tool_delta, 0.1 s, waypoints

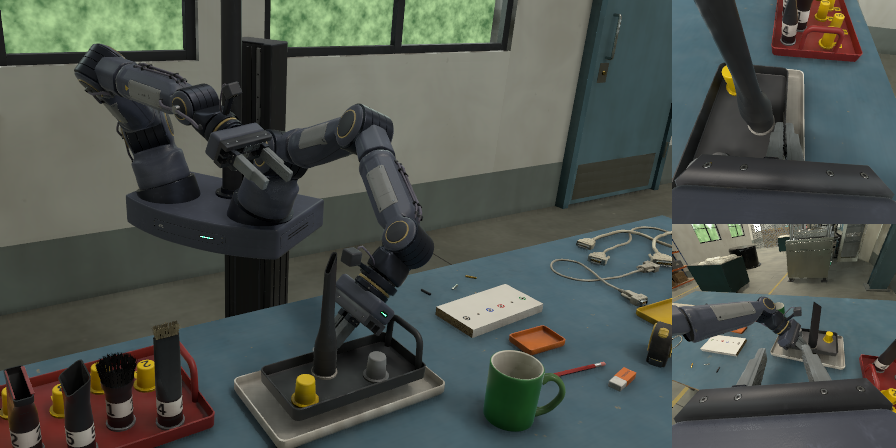R -89 367 1116, 71 42 -57, -63 1 -78, 50. L 10 598 934, -59 72 -36, -53 0 85, 2. Camera 647, 2 37 93, 100 -5 0

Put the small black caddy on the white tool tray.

R500500500500500500500 L491501508500500501498
